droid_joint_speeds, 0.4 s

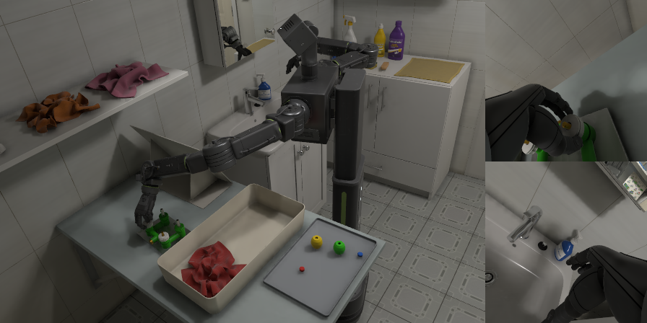R joints 91 131 -82 127 -100 63 -155, 273 -536 207, 0 0 -100, 90 -43 0, 81, tips 13 -10 103, 18 89 104, 3 90 105, -11 90 102, -24 88 86. L joints 92 63 -114 68 61 -74 102, 533 578 68, 0 0 -100, -6 -100 0, 31, tips 13 -16 104, 20 -60 105, 5 -60 106, -8 -36 48, -18 -35 44. Torso joints 743. Base. Camera -319 1431 1038, 37 -75 -55, -92 -37 -11

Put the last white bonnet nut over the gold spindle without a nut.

[0.00, 0.00, 0.01, 0.00, 0.00, 0.01, 0.00, 0.00, 0.000, 0.000, 0.000, 0.000, 0.000, 0.000, 0.000, 0.000, 0.000, 0.000, 0.000, 0.000, 0.000, 0.000, 0.000, 0.06, 0.40, -0.02, 0.40, -0.16, 0.76, -1.02, 0.80, 0.001, -0.017, -0.005, -0.001, 0.009, -0.001, 0.000, 0.009, -0.005, 0.000, 0.000, 0.000, -0.001, 0.000, -0.003, -0.002, 0.000, 0.000, 0.000]
